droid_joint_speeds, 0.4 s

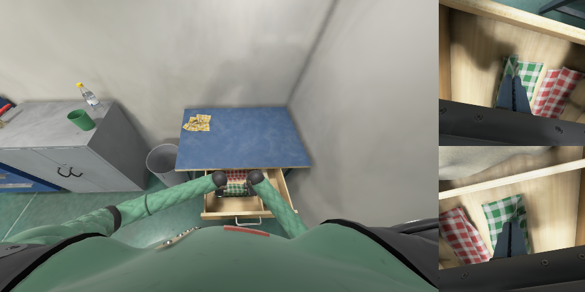R joints -14 24 -23 115 14 -90 -60, 436 -208 735, 5 0 -100, -100 0 -5, 2. L joints 20 27 -72 109 24 -89 -18, 435 -17 745, 5 0 -100, 100 0 5, 2. Torso joints 906. Base. Camera 131 -5 1655, 58 -3 -81, -5 -100 0

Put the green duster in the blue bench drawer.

[-0.16, 0.02, 0.00, 0.06, -0.06, 0.08, 0.02, 1.00, -0.11, 0.03, -0.07, 0.06, -0.12, 0.02, 0.08, 0.99, -0.001, 0.000, 0.000, 0.000]
